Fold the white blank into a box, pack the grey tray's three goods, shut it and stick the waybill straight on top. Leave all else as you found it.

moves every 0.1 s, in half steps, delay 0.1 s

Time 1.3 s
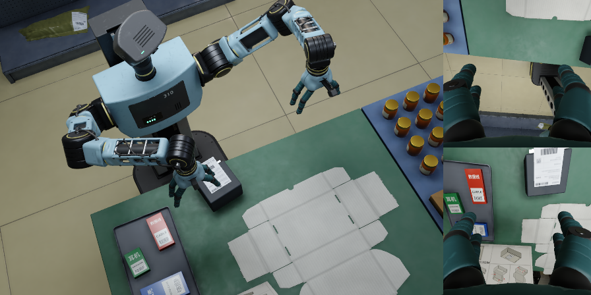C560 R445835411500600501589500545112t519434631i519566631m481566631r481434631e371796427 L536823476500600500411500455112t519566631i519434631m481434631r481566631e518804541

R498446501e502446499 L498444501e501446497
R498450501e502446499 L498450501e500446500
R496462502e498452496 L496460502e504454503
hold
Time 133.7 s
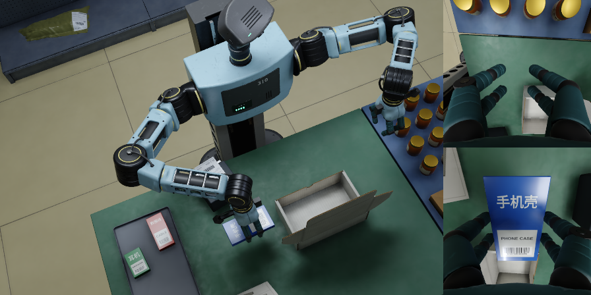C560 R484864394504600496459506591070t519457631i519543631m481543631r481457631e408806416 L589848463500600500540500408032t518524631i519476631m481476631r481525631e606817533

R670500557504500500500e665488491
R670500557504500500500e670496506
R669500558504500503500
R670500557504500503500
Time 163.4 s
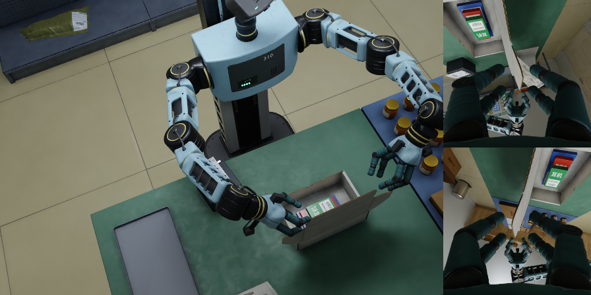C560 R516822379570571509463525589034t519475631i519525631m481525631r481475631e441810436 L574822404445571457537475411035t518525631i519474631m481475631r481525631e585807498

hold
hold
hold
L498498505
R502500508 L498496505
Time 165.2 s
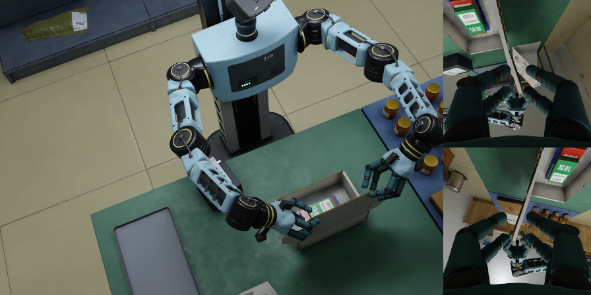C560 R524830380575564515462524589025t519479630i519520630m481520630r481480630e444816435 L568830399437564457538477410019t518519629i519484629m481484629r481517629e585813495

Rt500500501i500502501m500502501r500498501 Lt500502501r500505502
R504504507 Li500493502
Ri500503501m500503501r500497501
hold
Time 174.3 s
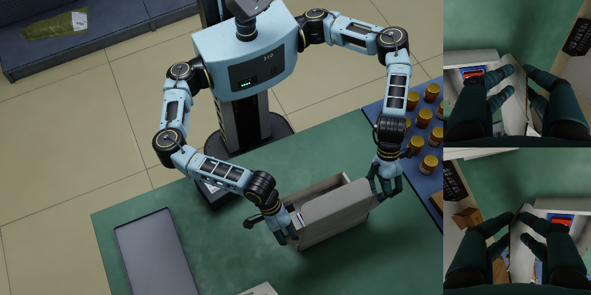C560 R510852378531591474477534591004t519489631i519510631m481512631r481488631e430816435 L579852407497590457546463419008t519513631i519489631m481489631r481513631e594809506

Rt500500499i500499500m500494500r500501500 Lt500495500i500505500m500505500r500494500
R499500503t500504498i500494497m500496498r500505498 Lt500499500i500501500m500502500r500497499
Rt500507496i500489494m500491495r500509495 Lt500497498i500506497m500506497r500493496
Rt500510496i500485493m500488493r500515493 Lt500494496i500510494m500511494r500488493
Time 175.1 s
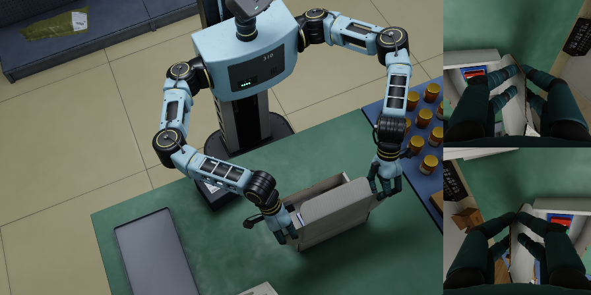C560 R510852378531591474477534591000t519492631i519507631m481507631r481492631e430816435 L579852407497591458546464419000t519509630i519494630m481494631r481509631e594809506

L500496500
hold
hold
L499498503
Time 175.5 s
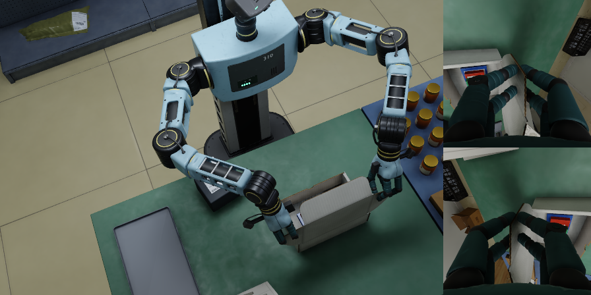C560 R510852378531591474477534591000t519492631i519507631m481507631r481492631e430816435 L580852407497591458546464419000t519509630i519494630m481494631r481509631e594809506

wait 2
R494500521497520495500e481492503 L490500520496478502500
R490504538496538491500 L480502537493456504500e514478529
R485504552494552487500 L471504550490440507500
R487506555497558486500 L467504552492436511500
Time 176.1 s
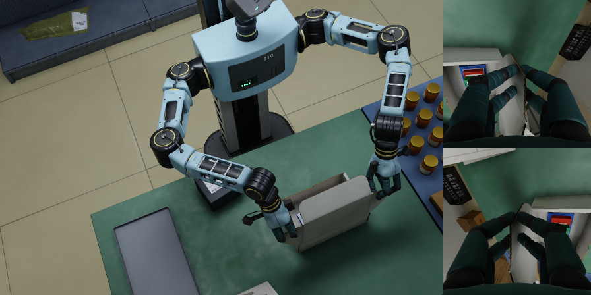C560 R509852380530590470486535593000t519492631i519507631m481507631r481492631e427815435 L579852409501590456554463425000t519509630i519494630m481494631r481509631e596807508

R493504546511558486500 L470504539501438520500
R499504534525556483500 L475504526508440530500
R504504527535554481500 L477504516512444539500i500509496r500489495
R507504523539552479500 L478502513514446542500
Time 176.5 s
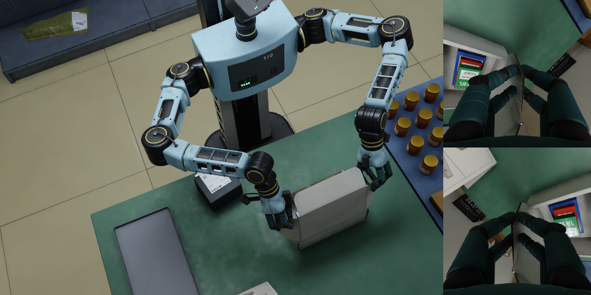C560 R507853387526589463516534593000t519492631i519507631m481508631r481493631e423814436 L575853416509589455578466447000t519509630i519495630m481493631r481508630e597804512

R507504523540548473500 L477502511509452547500
R509504522541542466500 L478504511506456553500
R510504520542538459500 L479504508501460557500
R510504520541536457500 L479504508498464559500
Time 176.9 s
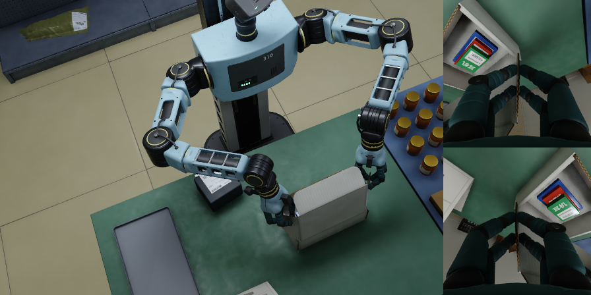C560 R508854391530592477549506587000t519493631i519506631m481508631r481494630e423816436 L571853418496593462597494475000t519509630i519494630m481493631r481508630e597806511

R511506517538536455500 L478506506495464558500
R511506517534538452500 L478506506491462558500t500495498i500511494
R513506518529540450500m500487494r500510495 L478506504484462554500
R512508521522540449500 L476508505480460550500m500513493
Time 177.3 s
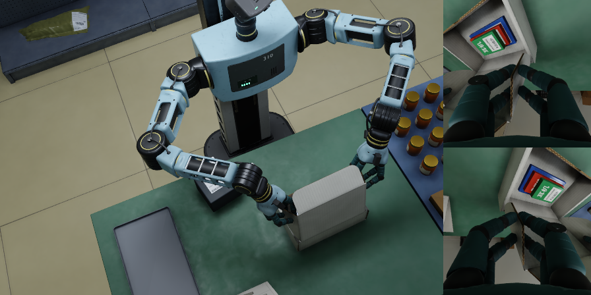C560 R510855395549587488564474572000t519494630i519508631m481508631r481494630e417821436 L567854419475587457597526497000t519508629i519493631m481493631r481508630e602811516

R510514524508534452500 L476516510470466539500e531524558
R501522529491524455500 L476524519461474526500
R493534537472512460500 L477536531451488509500
R487544542456502464500 L477546540444498494500t500497500r500491497
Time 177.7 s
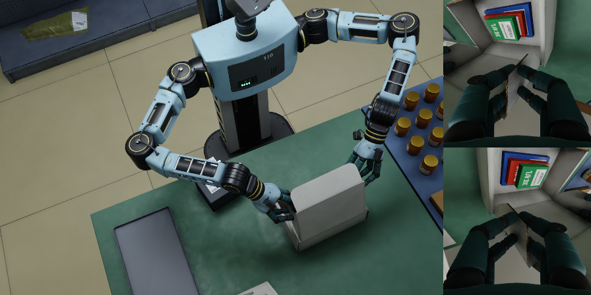C560 R512856398567572481567452556000t519494630i519509632m481509632r481494630e406827440 L564856420468572438587548511000t519507629i519492631m481491631r481507630e607815526

R484552544446494466500t500506498i500484492r500508497e426534550 L476554543439508485500
R483556542440488469500 L478558542437514480500
R484558539440480474500 L481560538438522477500
R485556534443476479500e462566545 L486558536443524475500t500496499i500514493m500517492r500493498e502612559
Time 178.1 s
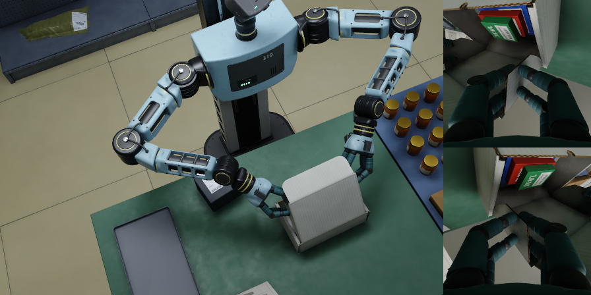C560 R510864403578550462560459569000t518493630i519509632m481511632r481494630e394833447 L561863425474550418591541496000t518508629i519492631m481490632r481507630e611823537

R490540525459480484500m500483492 L491544527462520481500e497584544
R495522516478486491500
hold
hold
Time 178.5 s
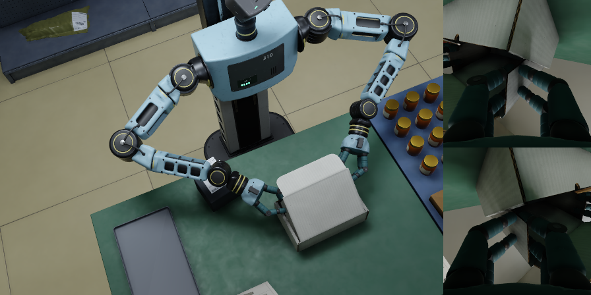C560 R507871407585533459550474583001t518492630i519510632m481511632r481492630e389842454 L560870430472533410594526480002t518509630i519491631m481490632r481508630e611837545

hold
hold
Rt500503499i500491496m500491496r500505499 Lt500498500i500508497m500509496r500496499
R504498503t500501500i500499500m500501500r500499500 L496502502t500499500i500499500m500501500r500501500
Rt500498500i500502500m500502500r500498500 Lt500502500i500498500m500498500r500502500
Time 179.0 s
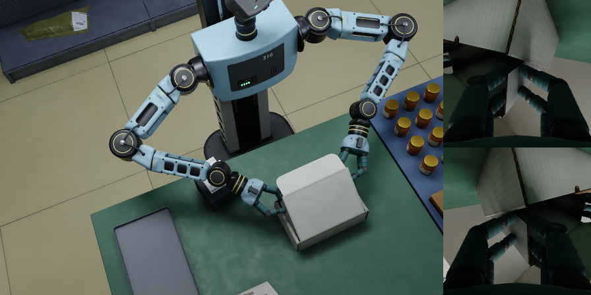C560 R507872408585532459549475583002t518492630i519510632m481511632r481492630e388842454 L560871430471533410594525479002t518509630i519491632m481489632r481508630e611838545

Rt500496500i500504500m500504500r500496500 L496502502498506501500t500505500i500496499m500496499r500504500
Rt500489500i500511499m500510499r500490501 Lt500509500i500491499m500491498r500508500
Rt500477500i500524497m500521498r500475500 L500502500t500510501i500491499r500509501
Rt500470499i500523498m500521498r500468499 Lt500510501i500494500m500495499r500509501
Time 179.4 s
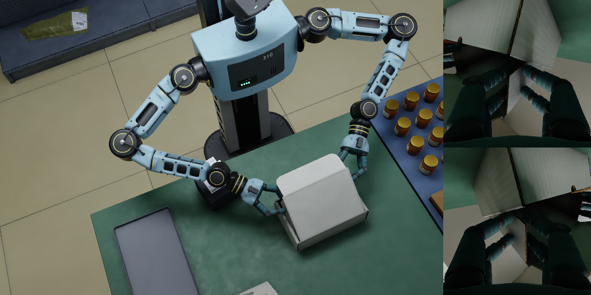C560 R508871408587531461547474584016t518485631i519517632m481518632r481485631e388842454 L559871430469532410594526477015t518515630i519485631m481483632r481514630e611838546

Rt500470498i500515499m500515499r500471498 Lt500502501i500498500m500499500r500505501
Rt500483499r500491500 Lt500499501m500501500
Rt500500501m500502500r500502501 Lt500497500i500501500r500499500
Rt500508502r500507501 Lm500501500
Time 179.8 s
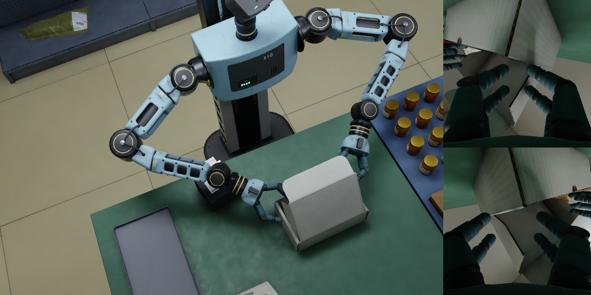C560 R508871408587531461547474584064t518455629i519535631m481535631r481458630e389842454 L559871430469532411594526476023t518520631i519481631m481480631r481520631e611838545

Rt500508501 Lr500498500
Rt500505500
hold
hold
R499498503e499510503 Le499510503
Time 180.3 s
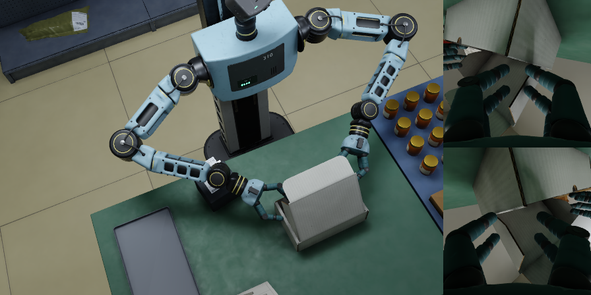C560 R508871408587531461547474584055t518464631i519535631m481535631r481464631e389842454 L559871430469532410594526476021t518519631i519482631m481481631r481519631e611838545

R494496505502500504500e496498502 L498496510
R487490511506498513500e494484501 L499492521498502501500
R479484517512498525500 L502486535499504503500e502496535
R469476524518496536500 L504480549499506503500e501490553
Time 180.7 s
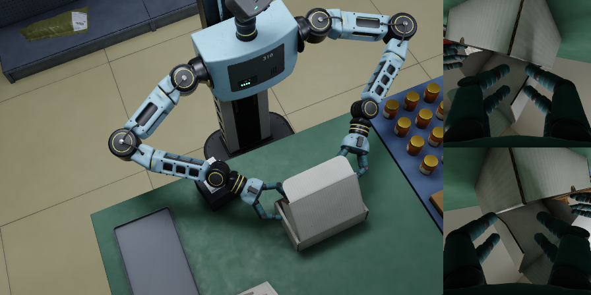C560 R507871408585535462548474584055t518465631i519535631m481535631r481464631e388841454 L559870432468531411594526476021t518519631i519482631m481481631r481519631e611838547

R471478527518494536500 L504480549e499488547
R479486521512494525500 L503486534e500486531
L501492515498502501500
hold
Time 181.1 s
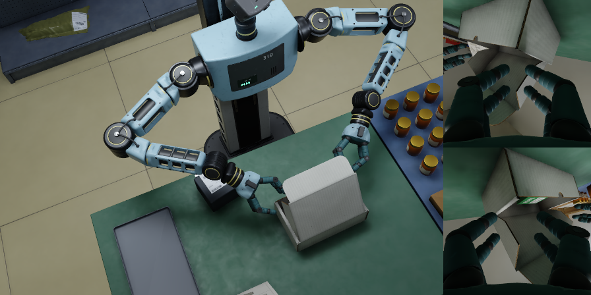C560 R502868412579553468550476583055t518465631i519535631m481535631r481464631e387834454 L560868439466531411593527474021t518519631i519482631m481481631r481519631e611836555

hold
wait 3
L498500501
L498502501
hold
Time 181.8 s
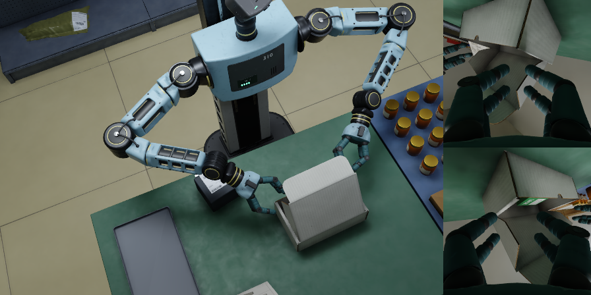C560 R502868412578554468550476583055t518465631i519535631m481535631r481464631e387834454 L560867439465530411592527473021t518519631i519482631m481481631r481519631e611836555

hold
hold
R476482487494496510500 L513492500516498505500
R453464472486492518500 L530484498532498511500
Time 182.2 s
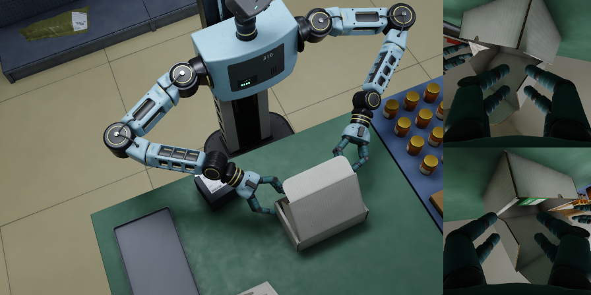C560 R502868412578554468550476583055t518465631i519535631m481535631r481464631e387834454 L560868438465530411592527473021t518519631i519482631m481481631r481519631e611836555

R437446462481490525500 L543474497543496515500
R450420467477486531500 L551468495552496519500
R473390473476482536500 L555464493561496524500
R495362480476478541500 L554472478556498524500
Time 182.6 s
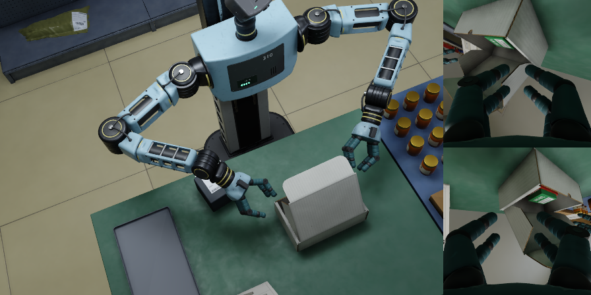C560 R493858406572561467547493588055t518465631i519535631m481535631r481464631e384830456 L568865438465549420590540485021t518519631i519482631m481481631r481519631e612829554

R511350486475474544500 L549484458547500519500
R532360498475472545500e587442433 L542502431533500513500
R556378510478470546500 L536518411521498507500
R588404526479470548500 L536528400513496503500
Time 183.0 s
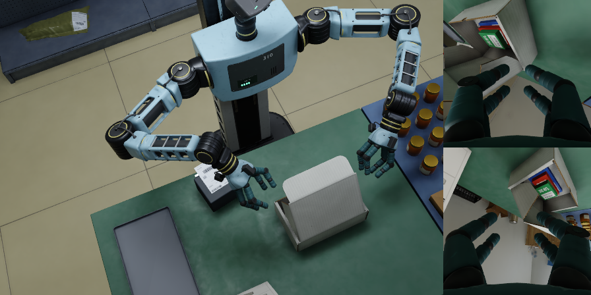C560 R495835403560573467532516593055t518465631i519535631m481535631r481464631e393823448 L576863430459564435585552498021t518519631i519482631m481481631r481519631e612826543

R616430537480468550500 L536532396509496500500e473506391
R634466546480466550500 L529534396506496499500
R643496550483464551500 L517534398506496499500
R645514549484464550500 L486532404505494497500
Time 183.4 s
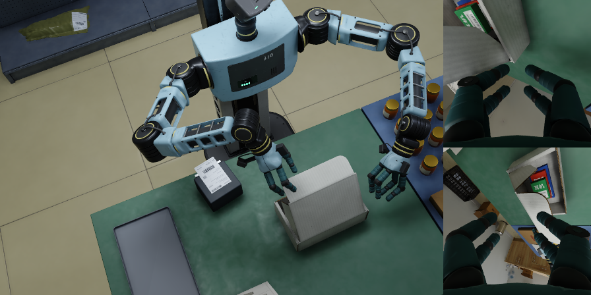C560 R514825409543585469506532595055t518465631i519535631m481535631r481464631e418811438 L582868412458568439585553502021t518519631i519482631m481481631r481519631e608827525

R646522549487464551500 L453530409504494494500
R646526549489462550500 L427530415503494492500
R642526549491462549500 L421526421500494491500
R603520537491472536500 L439518443
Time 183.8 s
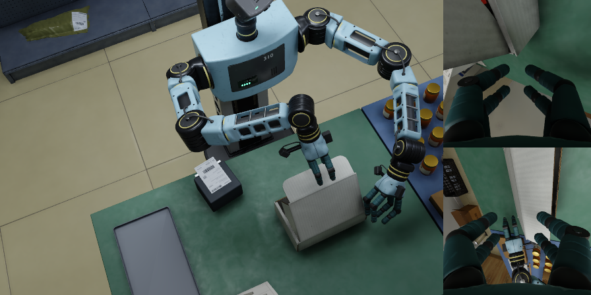C560 R539829417522593470475535590055t518465631i519535631m481535631r481464631e450803440 L575874397461570441586551505021t518519631i519482631m481481631r481519631e599829508

R555512522
R518504509496494506500 L484504490
L491500500499498498500
L494500501
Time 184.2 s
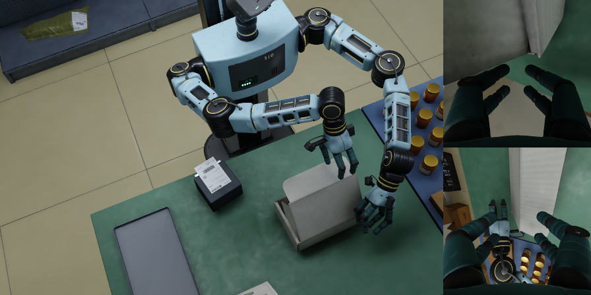C560 R549831421513594469462534586055t518465631i519535631m481535631r481464631e468801448 L570875391463571440587550506021t518519631i519482631m481481631r481519631e593829501

L498500501
hold
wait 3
R494500501 L496498502
hold
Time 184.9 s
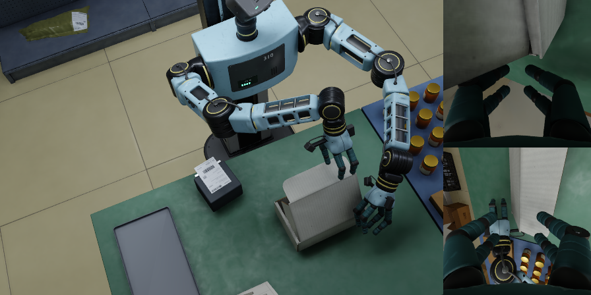C560 R549831420513594469462534586055t518465631i519535631m481535631r481464631e469801448 L570876391464571440587549506021t518519631i519482631m481481631r481519631e593829501

hold
hold
hold
R496514506 L494504510
R494528510 L490510516
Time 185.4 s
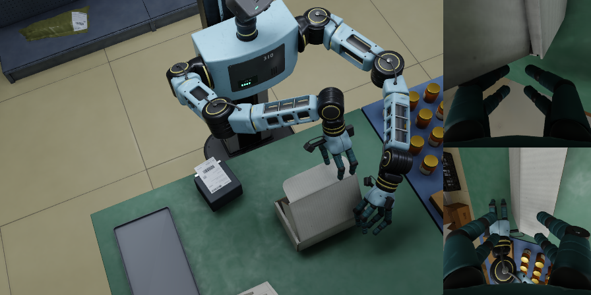C560 R548831420513594469462534586055t518465631i519535631m481535631r481464631e468801448 L570876391464571440587549506021t518519631i519482631m481481631r481519631e593829501

R492542515502500499500 L488514521
R488548521503500501500 L489514523
R486552527505500502500 L491510518
R485556532508500503500
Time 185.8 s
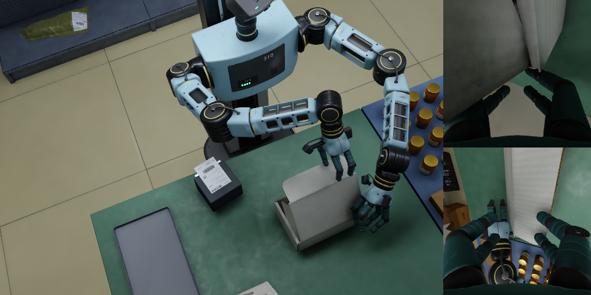C560 R548837422513594469462534586055t518465631i519535631m481535631r481464631e466804446 L568878393464571439587549506021t518519631i519482631m481481631r481519631e595829503

R485560532508500503500
R485562529508500503500
R488566521509500505500
R493566512509500505500m500501500
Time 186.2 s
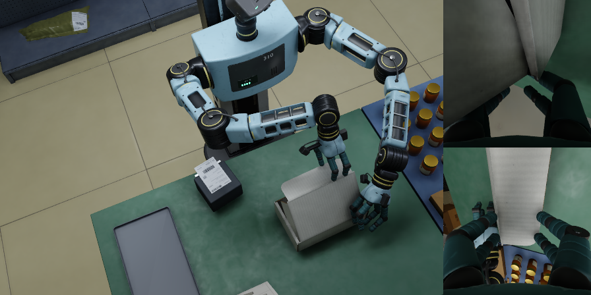C560 R545847427512595473462530587054t518465631i519535631m481535631r481464631e463808443 L568879395464571439587549506021t518519631i519482631m481481631r481519631e595829504

R499562494511500504500
R506554479508500503500i500499500
R506538477
R504522485504500503500t500505500i500489499m500490499r500508500
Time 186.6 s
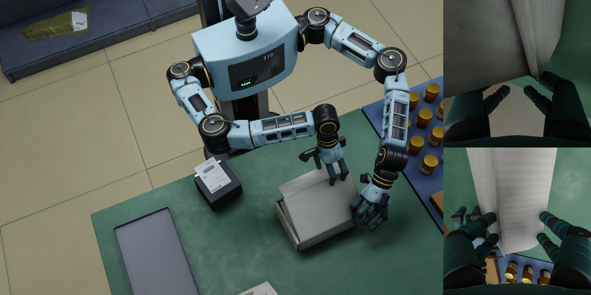C560 R545856428510597477461525589059t518464631i519539631m481539631r481463631e464813442 L568878395464571439587549506021t518519631i519482631m481481631r481519631e595829504

Rt500506500i500488499m500488499r500510499
hold
Ri500493499m500493499
Ri500496500m500496500
